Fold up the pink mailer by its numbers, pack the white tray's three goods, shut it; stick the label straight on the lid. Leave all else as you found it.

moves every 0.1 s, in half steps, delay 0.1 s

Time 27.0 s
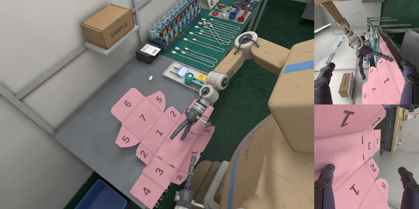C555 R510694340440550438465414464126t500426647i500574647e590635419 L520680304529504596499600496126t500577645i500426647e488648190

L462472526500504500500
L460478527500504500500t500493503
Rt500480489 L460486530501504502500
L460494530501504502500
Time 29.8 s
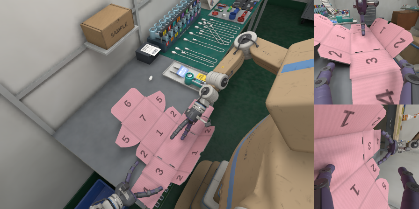C555 R510694340440550438465414464126t500426646i500574647e590635419 L476704301568534566570500428126t500575646i500426647e468644225

hold
L500498500500500500500
Rt500480490 L501498502
Lt500502499i500498499
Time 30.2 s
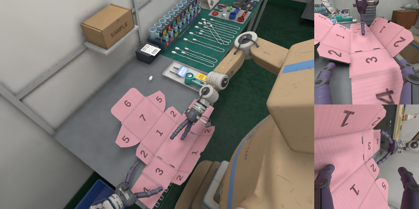C555 R510694340440550438465413464126t500426646i500574647e590635419 L476704301567534566570500428126t500575646i500426647e468644225

Lt500509495i500491496
Lt500518488i500481489
Lt500523483i500476485
Lt500519485i500480486
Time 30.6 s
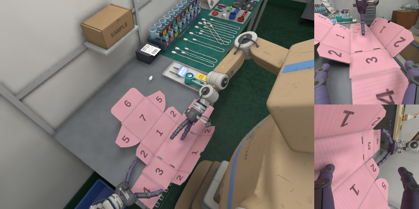C555 R510694340440550438465414464126t500426647i500574647e590635419 L476704301567534566570500428126t500588638i500413640e468644225

Lt500509491
hold
Rt500479488
hold
L504510499498506501500t500498502i500503502
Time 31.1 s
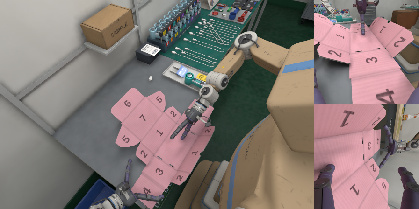C555 R510694340440550438465414464126t500426647i500574647e590635419 L476704301567534566570500428126t500601627i500398629e468644225

L506530501497516499500t500491506i500513509
L511534517497522502500t500497503i500504503
L526518538498520504500t500490507i500515509
L540504548501518504500t500499501i500502501
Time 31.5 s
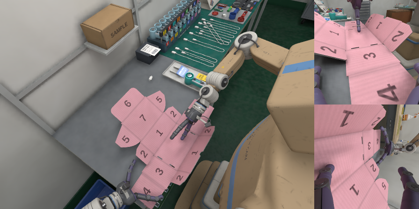C555 R510694340440550438465414464126t500425646i500574647e590635419 L477709302573535558562499422126t500595631i500406635e467644237

L545494552503518508500t500503498i500495496
L545488542507516514500t500506496
L545482520513510523500
R506516501 L546484507517500522500i500497497
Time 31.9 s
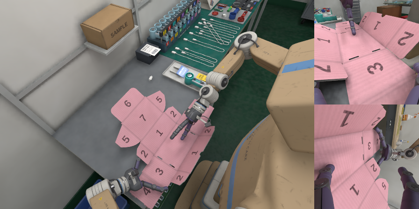C555 R510694340440550438465413464126t500425646i500574647e590635419 L484710311578537550553503415126t500595631i500406634e468644245

L542490508517486515500i500499499
Rt500480488 L526496514508476502500
L504498524495476486500i500499499
L497504531490476478500
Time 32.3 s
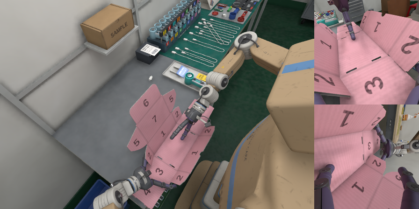C555 R510694340440550438465414464126t500425646i500574647e590635419 L493708314570540559557518420126t500597630i500402631e469648229

L504506531491472480500
Rt500480490 L517502525494466485500
L525498519495464489500
L522496514497470492500t500498502e521520457
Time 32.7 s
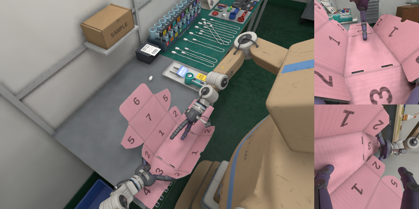C555 R510694340440550438465413464126t500425645i500574647e590635419 L493709320562535570574504433126t500599629i500403632e473655225

L512496507498484497500e510508479
Rt500481490 Lt500497503e504504495
hold
Lt500496503
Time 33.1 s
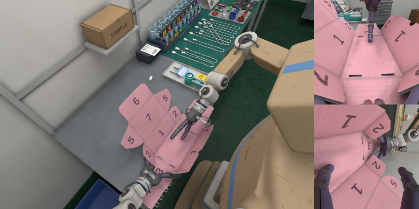C555 R510694340440550438465413464126t500425645i500574647e590635419 L495708322554534577582500443126t500599629i500403632e476657219

Rt500481490 L505498504t500495503i500501500
L508500504t500489507i500513508
L512502504t500483510i500524513
L515504504t500479511i500531514
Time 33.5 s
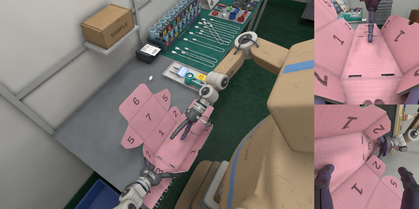C555 R510694340440550438465414464126t500425646i500574647e590635419 L495708322554534577582500443126t500596631i500406634e476658219

L514504503i500523509
L514504503501500502500t500481509i500525507
L514504500t500473511i500532508
L512502497t500474510i500532508
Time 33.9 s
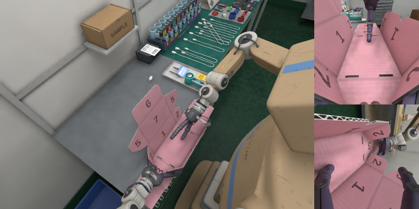C555 R510694340440550438465414464126t500425646i500574647e590635419 L497709322553534578583501444126t500580640i500426644e477658219

L508500497t500475509i500533508
L507500500t500476507i500534507
Rt500481491 L507502500i500536506
L504502499i500537506
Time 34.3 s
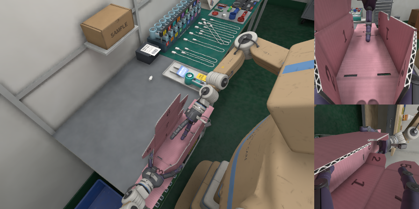C555 R510694340440550438465414464126t500425646i500574647e590635419 L497709321553534578582501443124t500571647i500430647e477658218

hold
L503502501
L502500499
hold
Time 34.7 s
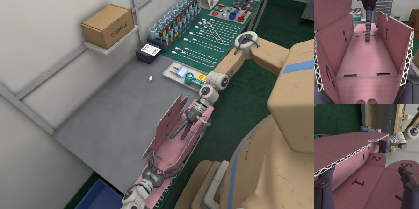C555 R510694340440550438465414464126t500426647i500574647e590635419 L497709320553534578582501443123t500570647i500430647e477658217

L502502496
Rt500480489
Li500538505
Rt500479489 L499502496
hold
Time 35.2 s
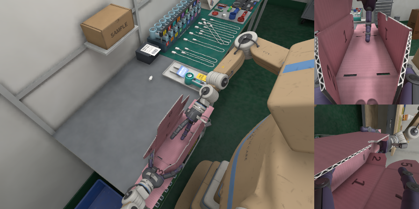C555 R510694340440550438465414464126t500426647i500574647e590635419 L497709320553534578582501443123t500570647i500430647e477658217

Rt500479488
hold
hold
R509488506t500479488 Li500539505
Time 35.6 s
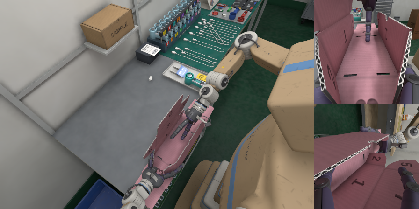C555 R510694340440550438465413464126t500426646i500574647e590635419 L497709320553534578582501443123t500570647i500430647e477658217

R516460516498500501500
R530452533493498507500 L501502494
R542460551486494512500t500507504
R553478568481490515500t500517510e590496519
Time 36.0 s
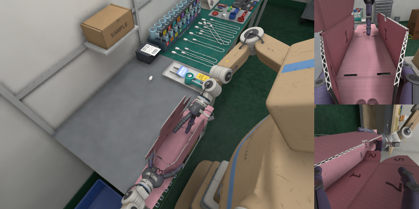C555 R514687346439547436467412466126t500406635i500574647e596632422 L497708320553534578582502443121t500570647i500432648e477658217

R558494574480486516500t500517509e584504510
R557500577479486519500e573508504
R560500578479486519500t500505502
R568502565481486515500t500502501 Lt500479504i500539504
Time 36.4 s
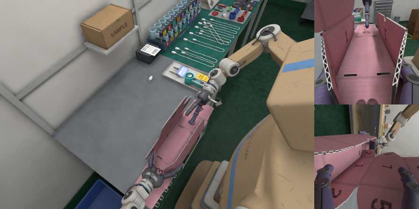C555 R526685362441529425482404478126t500424646i500574647e614632425 L497708320553534578582502443121t500569647i500432648e477658217

R576506548485490513500
R587510521488494508500
R587514489
R567516452
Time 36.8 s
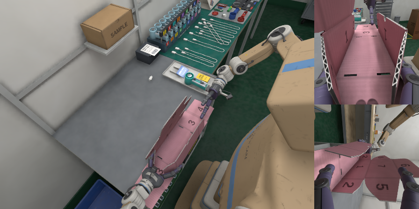C555 R543686370443517419490401486126t500426646i500574647e627633424 L497708320553534578582502443121t500569647i500432648e477658217

R535514430
R482506452500498500500
R439502488e438514508
R428498505
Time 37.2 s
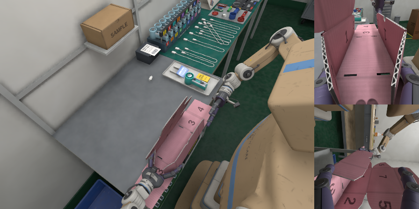C555 R546689360444517419490401486126t500426646i500574647e630635423 L497708320553534578582502443121t500569647i500432648e477658217

R437496507
R440496497 Lt500481504i500540505
R442498486
R446496471
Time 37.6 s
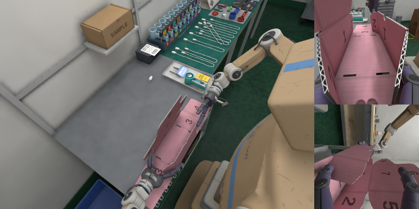C555 R534689361445518418488402486126t500423645i500574647e619637424 L496708320551534579584502445122t500568648i500429647e478658216

R455496458
R466496450t500506503
R483496454t500508503
R513494487 Lt500482504i500544505
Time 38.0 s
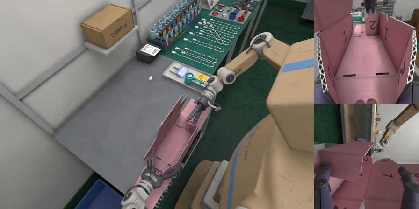C555 R526690355445519419489402485126t500421644i500574647e610640423 L496708320551534579583502445123t500569647i500429647e478658216

R540492526499500506500t500508503
R553494556505498511500
R548496571512496521500t500499500
R533500577522492533500t500497499e525478505
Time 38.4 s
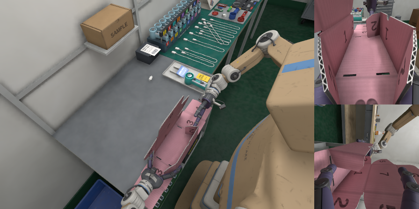C555 R533689361444518419495402482126t500429647i500574647e617638423 L496708320552534578583502444123t500570647i500430647e477658216

R515506575529490543500t500497499e502486503
R496508565531490546500e484498501
R481512554531490546500
R454516529529490543500
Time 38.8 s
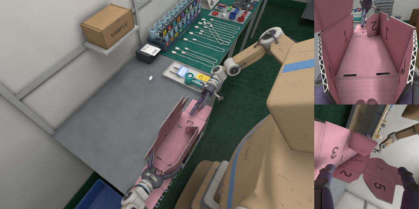C555 R534690376444517419526411463126t500426646i500574647e619635424 L496708320552534578583502444123t500570647i500430647e477658216

R439516503524492535500
R470510467515496521500
R516502441
R538498435
